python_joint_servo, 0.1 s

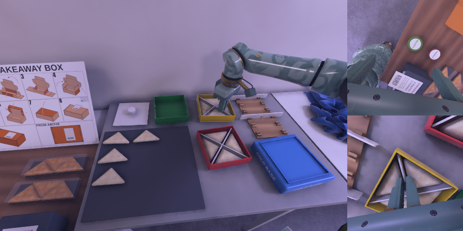R joints 94 58 -88 88 -126 101 155, 551 -373 42, 1 0 -100, -41 91 0, 7. L joints 127 108 -97 138 148 -136 -8, 285 429 155, -1 0 -100, 100 0 -1, 110. Torso joints 234. Base. Head -21 46. Camera 188 -28 469, 66 -25 -71, -35 -94 0
right.servo_j([1.636, 1.012, -1.539, 1.531, -2.198, 1.760, 2.697])
right.gripper.move(0.007)
left.servo_j([2.220, 1.890, -1.698, 2.404, 2.590, -2.369, -0.143])
left.gripper.move(0.110)
torso.move(0.234)
base.move(0.000, 0.000, 0.000)
head.move(-0.358, 0.795)

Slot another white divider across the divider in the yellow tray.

right.servo_j([1.636, 1.012, -1.539, 1.532, -2.198, 1.761, 2.698])
right.gripper.move(0.017)
head.move(-0.355, 0.795)
